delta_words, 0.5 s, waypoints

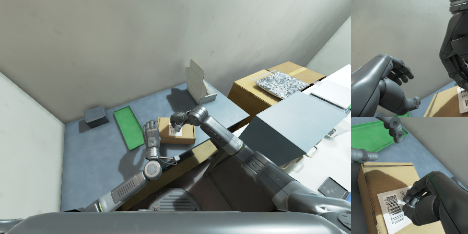R 2 576 404, -8 100 1, -67 -6 74, 3, tips 15 39 122, 21 57 125, 5 58 124, -13 60 122, -28 63 110. L -103 522 365, -7 49 87, 12 87 -48, 38, tips 15 -20 124, 21 -73 125, 4 -73 125, -13 -74 122, -28 -76 109. Base. Head 0 50. Camera 664, 0 77 64, 100 0 0

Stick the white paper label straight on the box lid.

R up 11 near 34 tipnear 1 open 1t501499501i500500500m500500501r500500500 L left 28 up 14 away 18 tipnear 1 ccw 4 tipleft 4 open 4t500501500i500499500m500499500r500499500l500499500 B500500500
